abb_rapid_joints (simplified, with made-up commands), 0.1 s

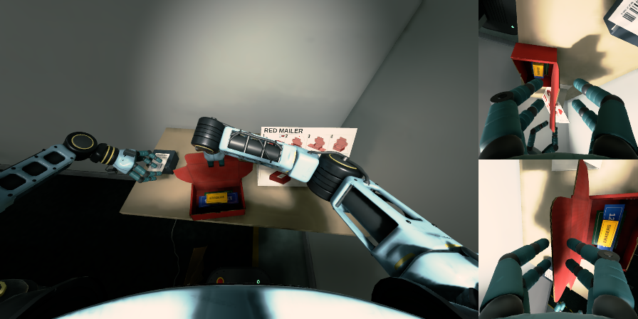R joints 65 2 -74 88 36 -93 -111, 511 88 276, 48 6 -87, -87 -10 -49, 25, tips 19 -21 130, 19 20 130, -19 19 130, -19 -20 130. L joints 40 75 -55 90 118 -62 -167, 477 325 222, 17 -62 -77, 96 27 0, 44, tips 19 30 131, 19 -30 131, -19 -30 131, -19 30 131. Torso joints 838. Base. Head 0 52. Camera 129 3 731, 61 0 -79, 0 -100 0
T_ROB_R: MoveAbsJ [64.6,1.6,-74.1,87.5,35.5,-92.6,-111.1], v10, fine, tool0;
T_ROB_R: g_MoveTo 24.6;
T_ROB_R: Set_thumb [18.6,-20.7,130.4];
T_ROB_R: Set_index [18.6,20.1,130.1];
T_ROB_R: Set_middle [-18.6,19.5,130.4];
T_ROB_R: Set_ring [-18.6,-19.7,130.2];
T_ROB_L: MoveAbsJ [40.4,75.2,-54.6,89.9,118.4,-62.3,-166.6], v10, fine, tool0;
T_ROB_L: g_MoveTo 43.9;
T_ROB_L: Set_thumb [18.8,30.1,131.3];
T_ROB_L: Set_index [18.6,-29.9,131.0];
T_ROB_L: Set_middle [-18.6,-30.1,131.1];
T_ROB_L: Set_ring [-18.6,30.4,131.3];
Set_torso [838.5];
Set_base [0.0,0.0,0.0];
Set_head [0.1,52.0];

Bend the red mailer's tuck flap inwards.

T_ROB_R: MoveAbsJ [63.9,2.1,-74.9,87.9,34.8,-91.7,-111.1], v50, fine, tool0;
T_ROB_R: g_MoveTo 27.1;
T_ROB_R: Set_thumb [18.6,-21.8,130.6];
T_ROB_R: Set_index [18.6,22.0,130.5];
T_ROB_R: Set_middle [-18.6,21.7,130.8];
T_ROB_R: Set_ring [-18.6,-21.6,130.5];
T_ROB_L: g_MoveTo 44.3;
T_ROB_L: Set_thumb [18.8,30.3,131.3];
T_ROB_L: Set_index [18.6,-30.3,131.1];
T_ROB_L: Set_middle [-18.6,-30.4,131.2];
T_ROB_L: Set_ring [-18.6,30.7,131.4];
Set_base [0.1,-0.1,0.0];
